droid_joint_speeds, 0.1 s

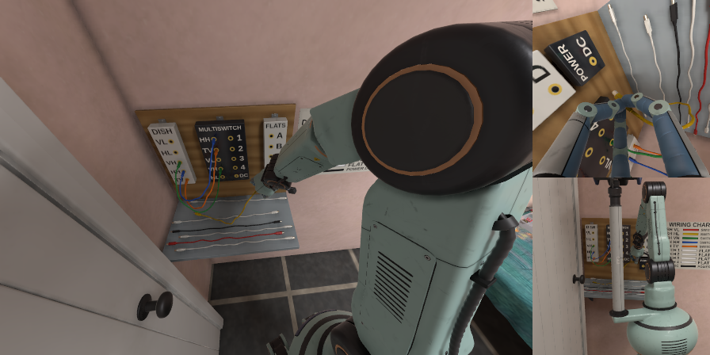R joints 1 7 129 130 -1 118, 494 -10 1035, 60 -2 -80, -28 93 -24, 0, tips 0 -1 143, 9 3 145, -9 3 146. Torso joints 288. Base. Head -25 43. Camera 47 175 1544, 66 -31 -69, -42 -91 0

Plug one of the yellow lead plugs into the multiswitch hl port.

[0.18, 0.31, 0.09, 0.71, 1.07, -0.97, 0.74, 0.000, 0.000, 0.000, 0.000, 0.000, 0.000, 0.000, 0.000, 0.000, 0.000, 0.000, 0.000, 0.00, 0.00, 0.00]
